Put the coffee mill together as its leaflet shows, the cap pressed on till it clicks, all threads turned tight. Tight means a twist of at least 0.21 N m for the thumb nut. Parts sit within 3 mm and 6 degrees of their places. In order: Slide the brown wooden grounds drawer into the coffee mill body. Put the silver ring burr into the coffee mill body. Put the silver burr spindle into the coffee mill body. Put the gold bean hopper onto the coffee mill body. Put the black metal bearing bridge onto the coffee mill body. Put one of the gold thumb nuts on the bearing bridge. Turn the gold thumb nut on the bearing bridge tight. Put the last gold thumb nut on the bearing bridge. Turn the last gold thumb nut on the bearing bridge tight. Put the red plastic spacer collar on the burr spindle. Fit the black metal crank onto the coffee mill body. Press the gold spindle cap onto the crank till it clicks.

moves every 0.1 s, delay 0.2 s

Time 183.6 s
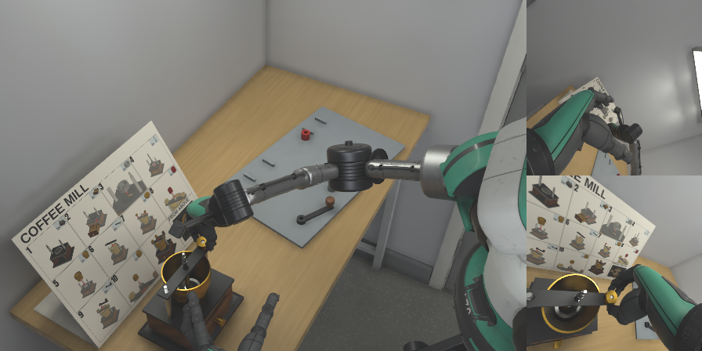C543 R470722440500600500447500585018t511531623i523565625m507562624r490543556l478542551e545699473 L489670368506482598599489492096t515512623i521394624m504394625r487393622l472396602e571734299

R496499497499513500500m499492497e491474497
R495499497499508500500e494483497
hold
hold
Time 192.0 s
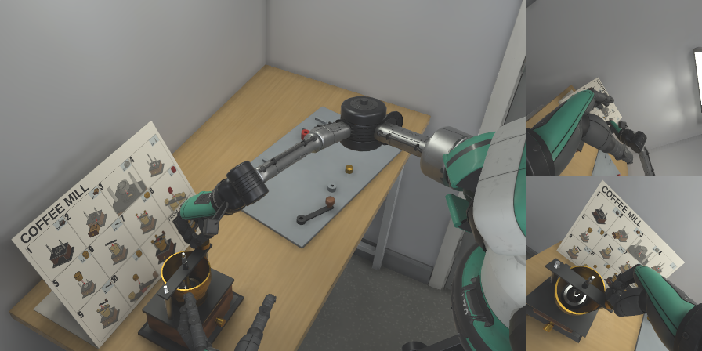C543 R467722440499600499410500543000t529552616i522556624m506558624r490543556l478541551e553684489 L488670368505482598599488492096t515512623i521394624m504394625r487393622l472396602e571734299

Rt494511494i499485494
R507499498t493505497i499488495m502489494r500499501l500500501
R508499498t491492503i500498499m502498498r500498505l501499504
R508499497t489478507i501507501m502507501r500499506l501498507
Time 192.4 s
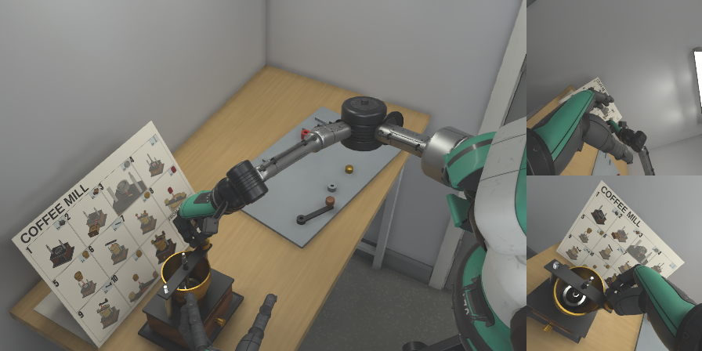C543 R467722440499600499410500543000t529553617i523557624m503555624r490543556l478541551e553684489 L488670368506482598599489492096t515512623i521394624m504394625r487393622l472396602e571734299

Rt488474508i501508502m501508501r500498508
R507499497501499499500t486469508m501508501l500499504
R507499499t485464509i500503500m501505500
Rt482461509m501501500r500500502l500500501
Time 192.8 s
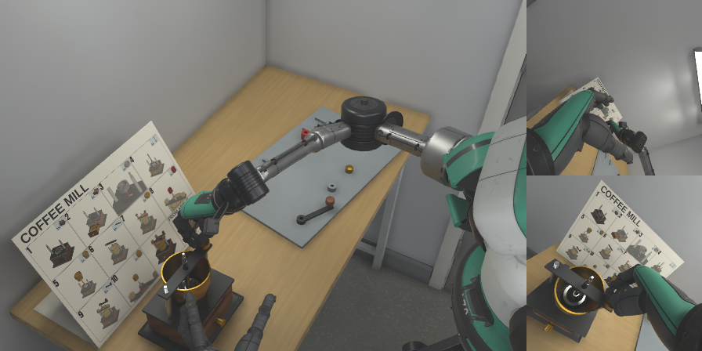C543 R468722439499600499410500543000t529553616i523562625m505562625r490541562l479540557e553684489 L488670368505482598599488492096t515512623i521394624m504394625r487393622l472396602e571734299

Rt481470503
R501499501t494496500i500502500m500501500
Rt502509500
R500496499t505510500i500505500m500505500
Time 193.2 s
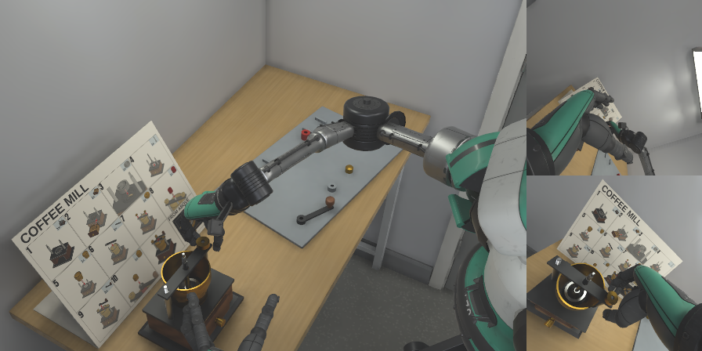C543 R470722440500600500410500543037t511515625i524566626m506567626r490540566l479539559e553684489 L489670368506482598599489492096t515512623i521394624m504394625r487393622l472396602e571734299

R500492499t504506500m500504500
R501490500i500503500
R500489500
R500490500
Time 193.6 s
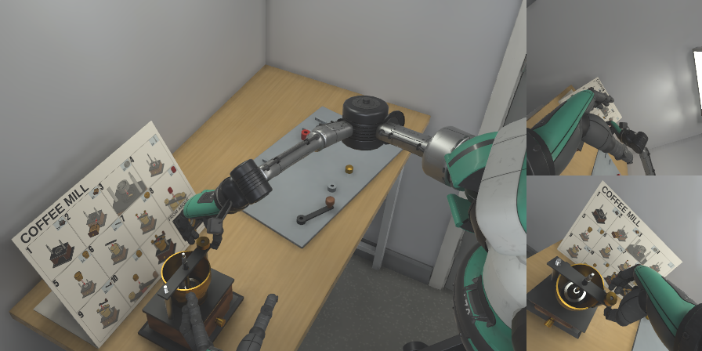C543 R470721439500600500410500543034t514522625i524570626m506571625r490540566l479539559e553683489 L489670368506482598599489492096t515512623i521394624m504394625r487393622l472396602e571734299

R500491499
hold
R500498500
hold
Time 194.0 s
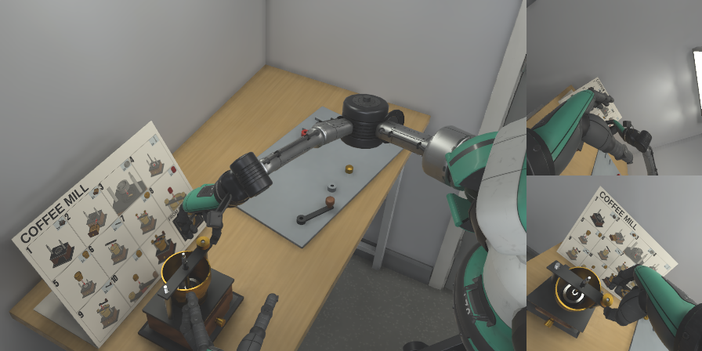C543 R470717439500600500410500543034t514522625i524571626m506571625r490540566l479539559e553682489 L489670368506482598599489492096t515512623i521394624m504394625r487393622l472396602e571734299

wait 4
R500499499
hold
hold
hold
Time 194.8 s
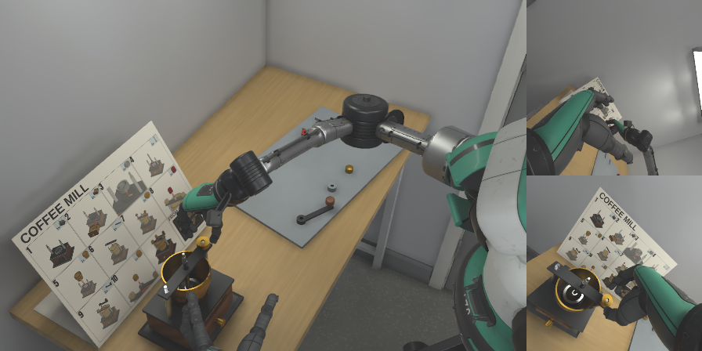C543 R470716439500600500410500543034t514522625i524571626m506571625r490540566l479539559e552682489 L489670368506482598599489492096t515512623i521394624m504394625r487393622l472396602e571734299

R501489506500499504500t501497500i500503500m500503500
R503481514500497508500t501496500i500505500m500505500
R505484530501495510500m500504500
R507495545503494510500
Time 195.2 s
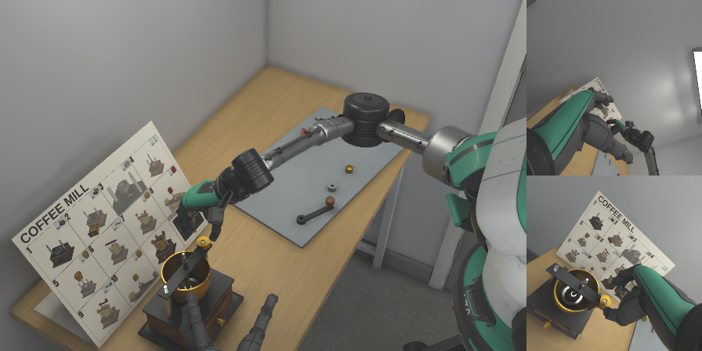C543 R469713441496600500409497542037t515521625i524573626m506573625r490540566l479539559e553682490 L488670368506482598599489492096t515512623i521394624m504394625r487393622l472396602e571734299

R508505553503494508500
R507511554503493505500
R506516552503493502500
R506518551504493500500
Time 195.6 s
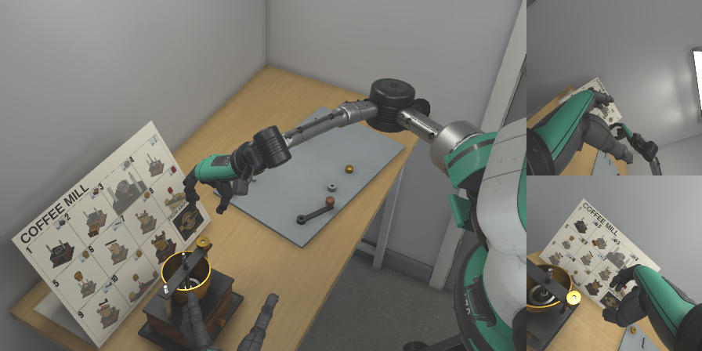C543 R472712459484599502407484533043t515519625i524576626m506576625r490540566l479539559e568681500 L489670368506482598599489492096t515512623i521394624m504394625r487393622l472396602e571734299

R506520551503494500500
R506521551503494500500
R506523550503493499500
R506524549503493499500
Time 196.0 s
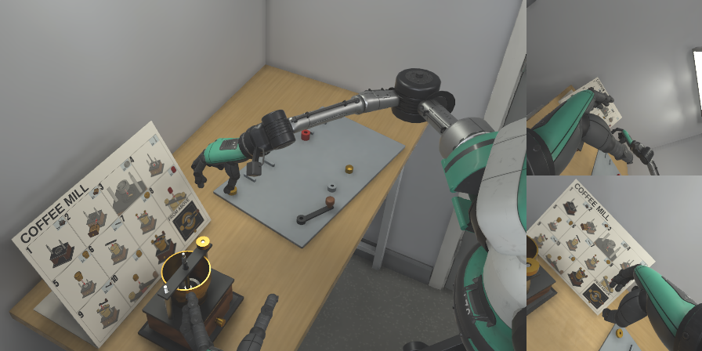C543 R474720480483598505404482523043t515519625i524576626m506576625r490540566l479539559e582678507 L489670368506482598599489492096t515512623i521394624m504394625r487393622l472396602e571734299

R505526548503494499500
R505528547502494498500
R505530546501493496500
R504532544499493494500
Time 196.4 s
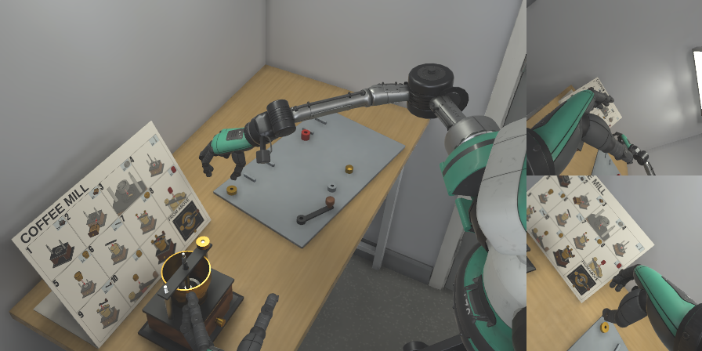C543 R476731501484598508402483513043t515519625i524576626m506576625r490540566l479539559e590677509 L489670368506482598599489492096t515512623i521394624m504394625r487393622l472396602e571734299

R503535537497494492500
R501535528495495491500e480510494
R500530515496496492500
R500520506497497495500
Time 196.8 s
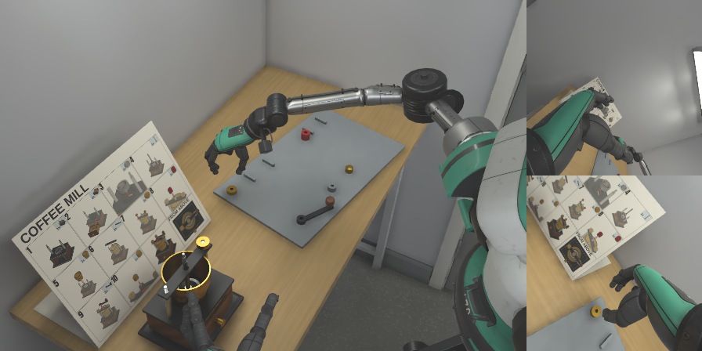C543 R478745517494600504400493504043t515519625i524576626m506576625r490540566l479539559e588680508 L489670368506482598599489492096t515512623i521394624m504394625r487393622l472396602e571734299

R501512501
hold
hold
hold
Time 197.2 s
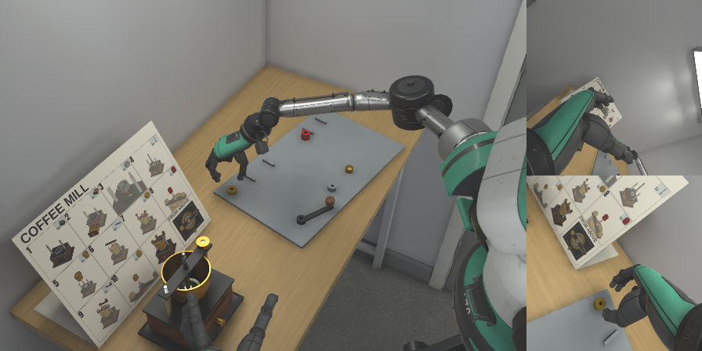C543 R478753520500600499400500501043t515519625i524576626m506576625r490540566l479539559e582683506 L489670368506482598599489492096t515512623i521394624m504394625r487393622l472396602e571733299

R502507499
R503515498501500500500
R504521498
R503521498
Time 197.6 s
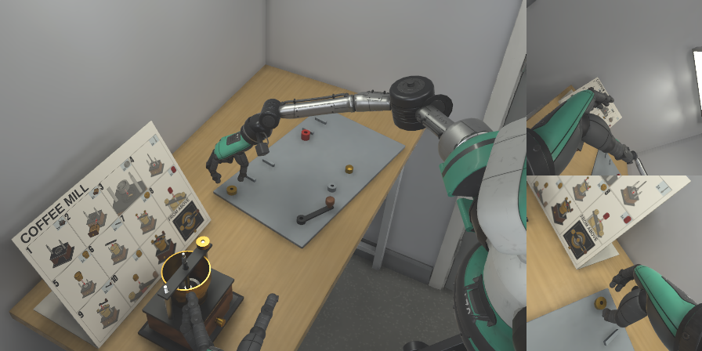C543 R478755520500600500400500501043t515519625i524576626m506576625r490540566l479539559e582683506 L489670368506482598599489492096t515512623i521394624m504394625r487393622l472396602e571733299

R502519499
R501513499
R501507500
hold
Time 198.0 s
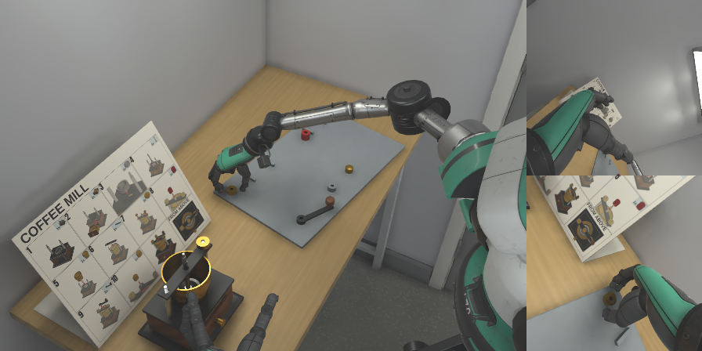C543 R479762519500600500400500501043t515519625i524576626m506576625r490540566l479539559e581685505 L489670368506482598599489492096t515512623i521394624m504394625r487393622l472396602e571733299

hold
Rt500505500i500496500m500497500
Rt500511500i500491500m500491500
Rt500514500i500487500m500488500
Rt500507500i500491500m500489500
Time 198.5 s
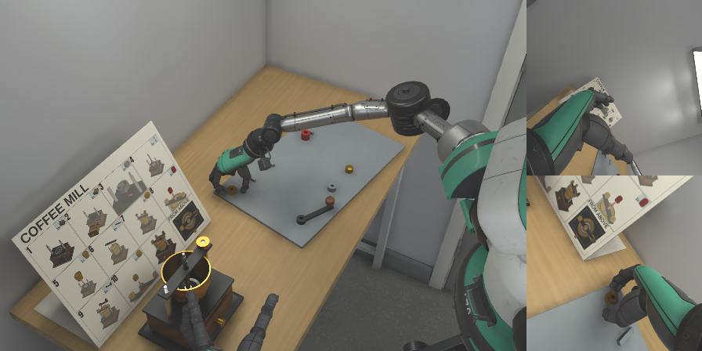C543 R479764519500600500400500501042t515519625i524575626m506575625r490540566l479539559e581686505 L489670368506482598599489492096t515512623i521394624m504394625r487393622l472396602e571733299

Rt500506499i500493499
Ri500496499m500498499
Rt501511497i499495498m500497498r500500498l500500499
Rt501516495i499493498m500495497r500500497l501500497
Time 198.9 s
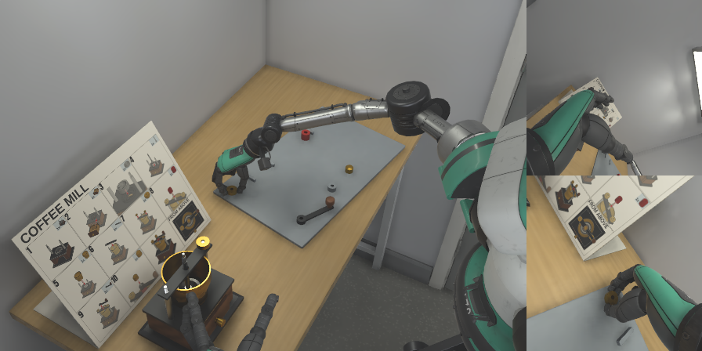C543 R479764519500600500400500501023t515527625i524565626m506565626r490540566l479539559e581686505 L489670368506482598599489492096t515512623i521394624m504394625r487393622l472396602e571733299

Rt501516495
R499497500i499492498r500500497
R499493500t501512497i499493498r500500497l500500498
R500488500t501510497m499496498l500500498
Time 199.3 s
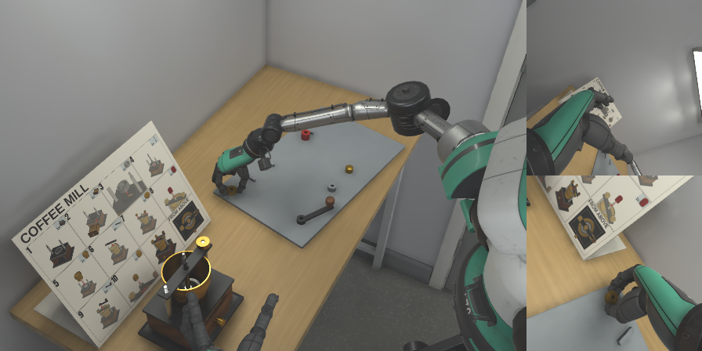C543 R479764519500600500400500501021t515529624i524565626m507565625r490540564l479539557e581686505 L489670368506482598599489492096t515512623i521394624m504394625r487393622l472396602e571733299

R500485500r500500497l500501498
R500483500t502510498l500501498
R500485500i499494499m500496499r500501497l500501498
R501491500
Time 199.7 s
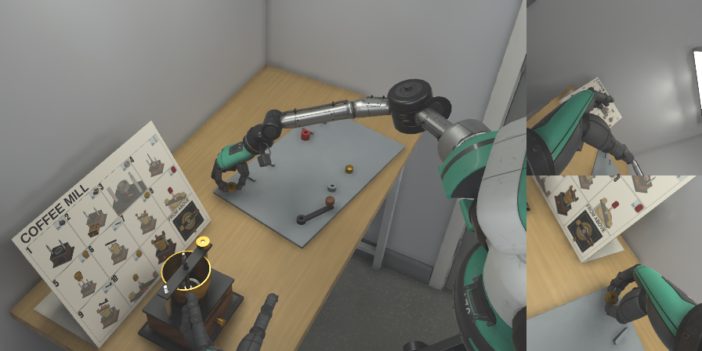C543 R479760519500600500400500501021t515529624i524565626m506565625r490540561l479540555e582685506 L489670368506482598599489492096t515512623i521394624m504394625r487393622l472396602e571733299

R500496500r500501498l500501498
hold
hold
R498489496501498502500i498493498r499501499
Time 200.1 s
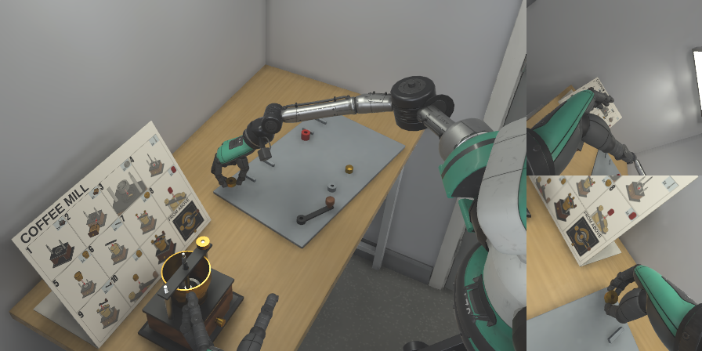C543 R479756519500600500400500501021t515529625i524565626m506565625r490541558l478541552e583683506 L489670368506482598599489492096t515512623i521394624m504394625r487393622l472396602e571733299

R495478491503494505500
R489469482505490507500
R483468472506487508500
R478469464505486507500
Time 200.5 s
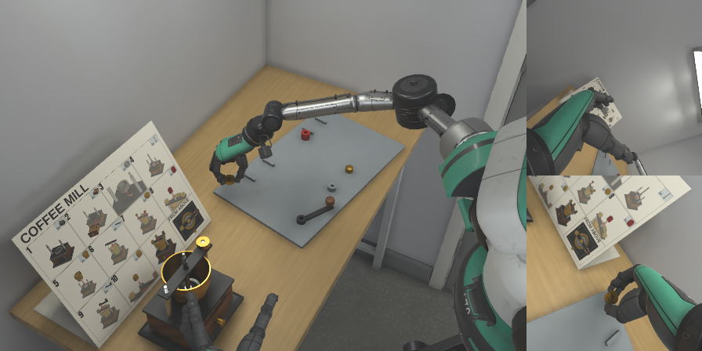C543 R478752518497600502400497497021t515529625i524565626m506565625r490542557l478541551e584682507 L488670368506482598599489492096t515512623i521394624m504394625r487393622l472396602e571733299

R477471460503485505500
R477473457502485503500e482500495
R478475456501485501500e479499493
R480476455501485500500
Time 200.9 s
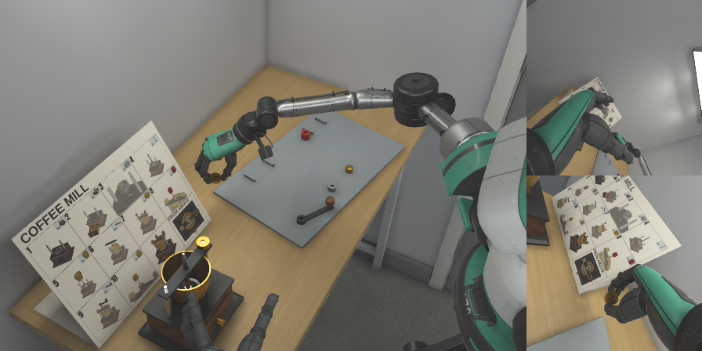C543 R470739504486599507403488477021t515529625i523565626m506564625r490542556l478541551e582681506 L489670368506482598599489492096t515512623i521394624m504394625r487393622l472396602e571733299

R482477455501484500500
R483478453500484501500
R484479452500485500500
R486479451500485500500
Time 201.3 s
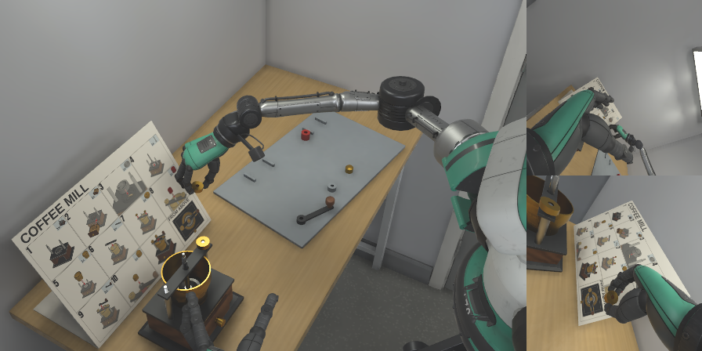C543 R461729486483598506411488456021t515529625i523565626m506564625r490542556l478541551e573681503 L489670368506482598599489492096t515512623i521394624m504394625r487393622l472396602e571733299

R487481451501485500500e474497485
R489481450501485500500
R491482449501485499500
R493483449500485499500t500511497m500497499r500501499
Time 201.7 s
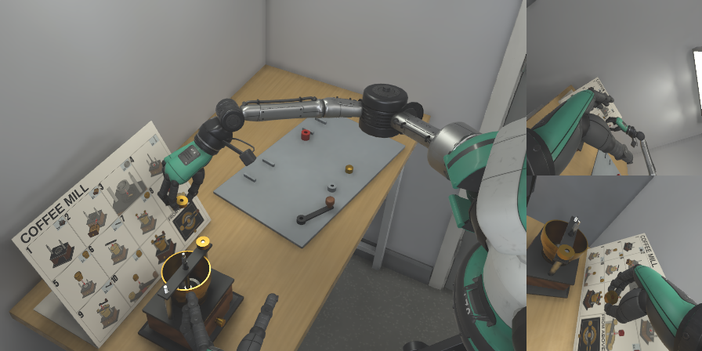C543 R455721466482598503423488437021t515529625i523565626m506564625r490542556l478541551e563682497 L489670368506482598599489492096t515512623i521394624m504394625r487393622l472396602e571734299

R494484448500485499500
R496485448500485498500
R498487447500485497500e475493473
R500490447500485495500e474491469
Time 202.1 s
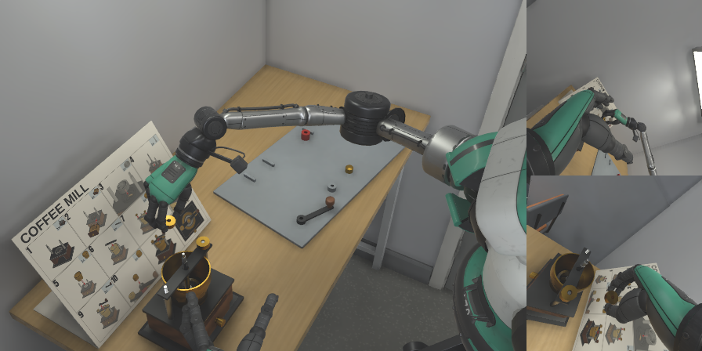C543 R452714444483599500438490422021t515529625i523565626m506565625r490543556l478542551e552681488 L489670368506482598599489492096t515512623i521394624m504394625r487393622l472396602e571734299

R502495448500485492500e475492464
R503503454500487490500
R504510464500489490500
R503517479500493493500t502511497i499492498m500496499
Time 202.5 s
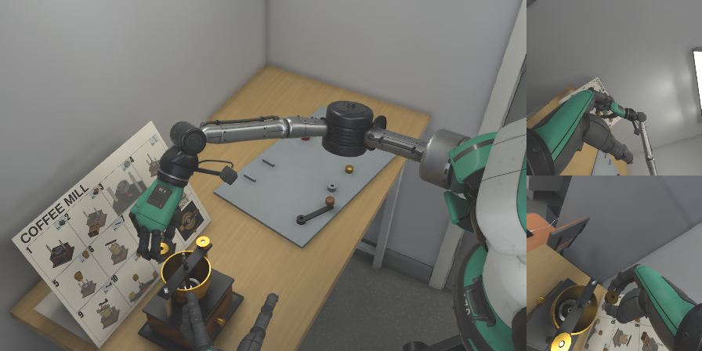C543 R452710422491600497456494410021t514529625i523565626m506565625r490543556l478541551e541678475 L489670368506482598599489492096t515512623i521394624m504394625r487393622l472396602e571734299

R501517492500496496500t501510498i499493498m500497499
R500511500
hold
hold
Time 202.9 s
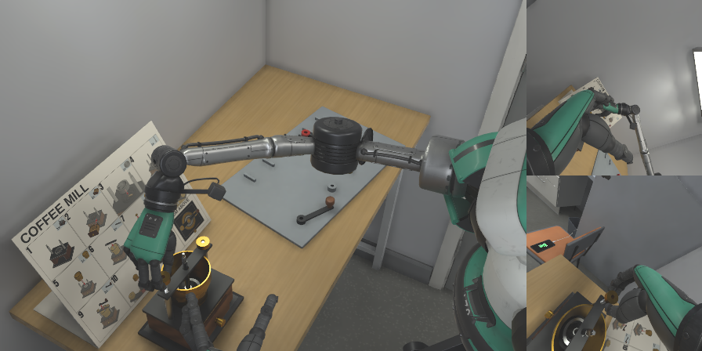C543 R453716412503600497466498406021t515529625i524565626m506565625r490543556l478541551e535679464 L488670368506482598599489492096t515512623i521394624m504394625r487393622l472396602e571734299

hold
R501500499501500500500
R501502499502500501500
R501503499502500502500
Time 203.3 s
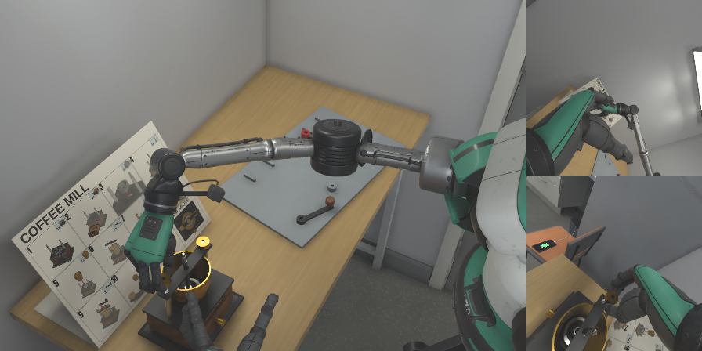C543 R453717412503600497467498406022t514528625i524565626m506565625r490543556l478541551e535679464 L489670368506482598599489492096t515512623i521394624m504394625r487393622l472396602e571734299

R501504500
R501504500
R500503500t502511497
R500502500
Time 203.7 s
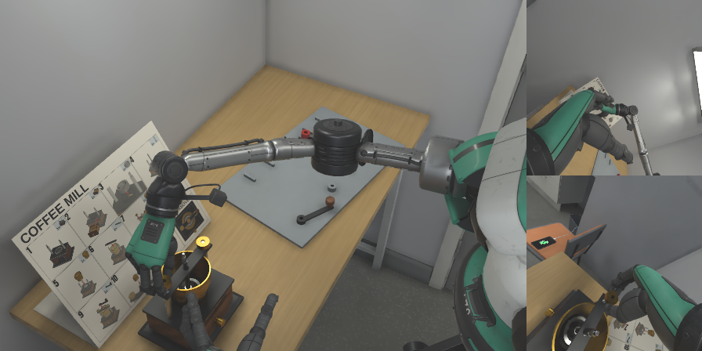C543 R454718412501600499467500406022t514528625i524565626m506565625r490543556l478541551e536680465 L489670368506482598599489492096t515512623i521394624m504394625r487393622l472396602e571734299

hold
R501502500
R501502500
R500503500
